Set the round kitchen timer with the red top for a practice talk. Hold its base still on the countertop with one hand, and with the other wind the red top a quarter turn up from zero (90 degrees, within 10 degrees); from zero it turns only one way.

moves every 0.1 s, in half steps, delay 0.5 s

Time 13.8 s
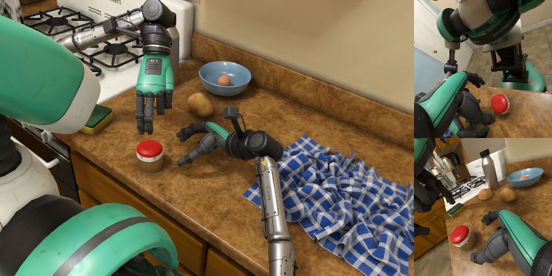C538 R500641422417556497496500600079t515500624i523594626m506594625r490540566l479539560e539640319 L475619421500600500499500600076t515499624i524408626m506408625r490460566l479461559e403601442

hold
hold
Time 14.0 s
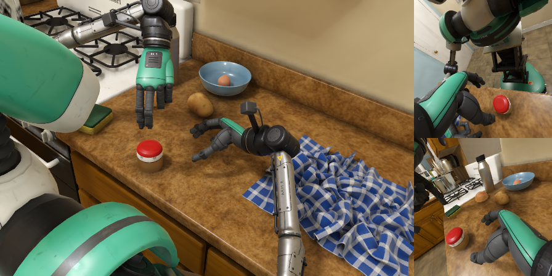C538 R507639422417556497496500600079t515500624i523594626m506594625r490540566l479539560e540639320 L475617421500600500499500600076t515499624i524408626m506408625r490460566l479461559e403601442

hold
hold
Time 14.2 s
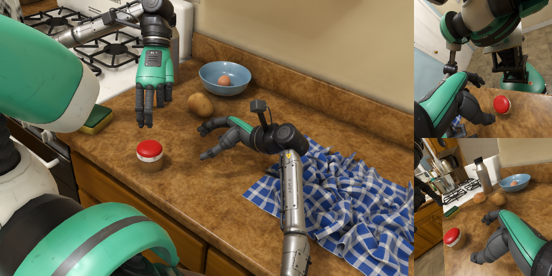C538 R509638422417556497496500600079t515500624i523594626m506594625r490540566l479539560e540638320 L475617421500600500499500600076t515499624i524408626m506408625r490460566l479461559e403601442

hold
hold
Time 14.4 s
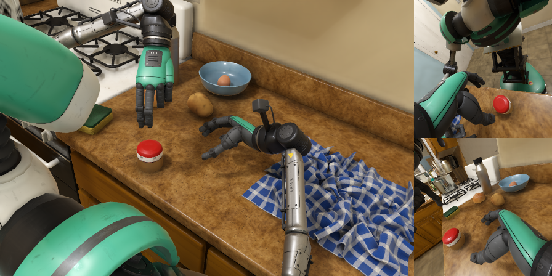C538 R510638422417556497496500600079t515500624i523594626m506594625r490540566l479539560e540638320 L475617421500600500499500600076t515499624i524408626m506408625r490460566l479461559e403601442

hold
hold
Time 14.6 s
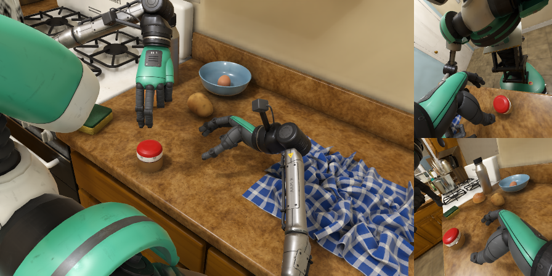C538 R510638422417556497496500600079t515500624i523594626m506594625r490540566l479539560e540638320 L475617421500600500499500600076t515499624i524408626m506408625r490460566l479461559e403601442

hold
hold
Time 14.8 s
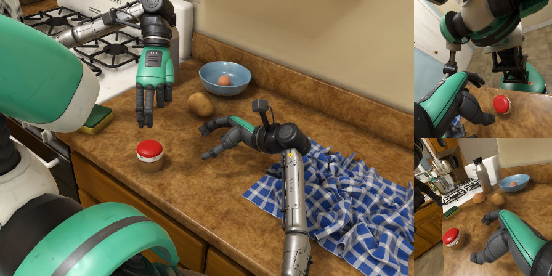C538 R510638422417556497496500600079t515500624i523594626m506594625r490540566l479539560e540638320 L475617421500600500499500600076t515499624i524408626m506408625r490460566l479461559e403601442

hold
hold
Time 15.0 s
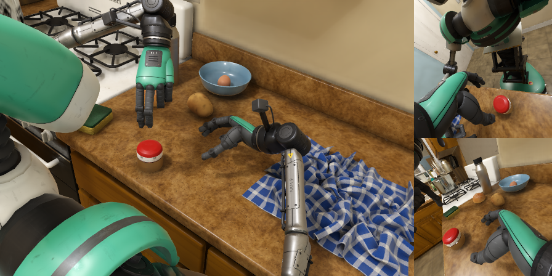C538 R510638422417556497496500600079t515500624i523594626m506594625r490540566l479539560e540638320 L475617421500600500499500600076t515499624i524408626m506408625r490460566l479461559e403601442

done
